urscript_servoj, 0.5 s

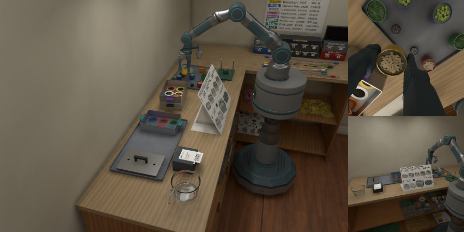R joints -6 44 81 0 55 -113, 672 62 145, 0 -1 -100, -87 -48 1, 46. Torso joints 252. Base. Camera 154 1964 1116, 26 -77 -58, -95 -30 -3
servoj([-0.0992, 0.7761, 1.4083, -0.0065, 0.9582, -1.9742])
rq_move(124)
set_torso([0.252])
set_base([0.000, 0.000, 0.0000])

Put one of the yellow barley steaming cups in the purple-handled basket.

servoj([-0.2808, 0.8043, 1.3325, -0.0040, 1.0046, -2.1037])
rq_move(141)
